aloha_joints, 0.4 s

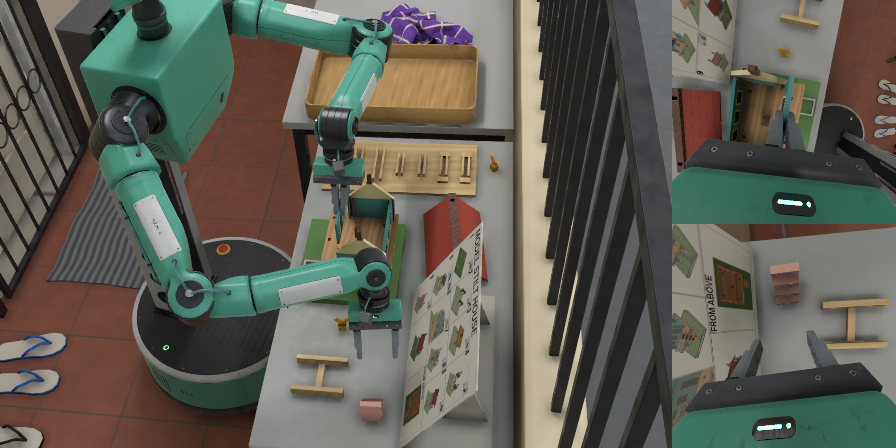R joints 55 40 -59 79 -138 96 101, 693 -388 92, 12 -34 -93, -95 -32 0, 66. L joints 79 11 -81 98 -103 78 7, 525 -130 234, 7 -33 -94, -98 -19 0, 5. Torso joints 660. Base. Camera 1069 -1310 1595, -29 61 -74, 94 34 -8
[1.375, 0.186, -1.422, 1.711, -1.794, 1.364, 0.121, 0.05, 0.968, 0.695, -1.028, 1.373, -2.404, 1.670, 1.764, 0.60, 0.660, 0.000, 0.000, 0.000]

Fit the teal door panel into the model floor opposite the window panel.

[1.371, 0.169, -1.443, 1.684, -1.795, 1.377, 0.114, 0.00, 0.968, 0.695, -1.027, 1.374, -2.404, 1.670, 1.765, 0.60, 0.660, 0.000, 0.000, 0.000]
